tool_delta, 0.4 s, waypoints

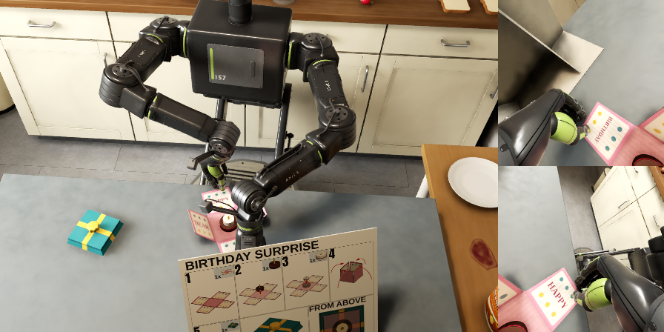R -77 1171 929, 26 94 -23, -60 34 72, 11, tips 15 34 124, 21 60 125, 4 60 125, -12 61 122, -27 63 109. L 2 1172 689, 7 94 33, 5 -34 94, 11, tips 15 -33 124, 21 -59 125, 4 -60 125, -12 -61 122, -28 -63 110. Base. Camera 2030, 1 76 65, 100 -1 0

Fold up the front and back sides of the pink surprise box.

R504493502500500499501t500500500i500502500m500500499r500500500l500500500 L503509503500500500499t500501500i501499501m500499500l500500500 B500500500
